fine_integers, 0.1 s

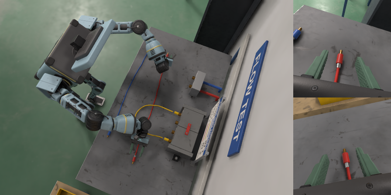R 675 -398 77, 7 -82 -56, -100 -8 0, 56. L 606 361 80, -8 83 -56, 99 10 0, 56. Base. Camera 773 -671 1737, -10 37 -93, 93 37 5
67484,-39803,7732,17076,-15814,9048,5556,60553,36089,8031,-15328,-16938,-8188,5599,0,0,0

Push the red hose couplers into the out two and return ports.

67484,-39804,7432,17078,-15813,9047,3156,60554,36089,7730,-15327,-16937,-8187,3199,4,29,0
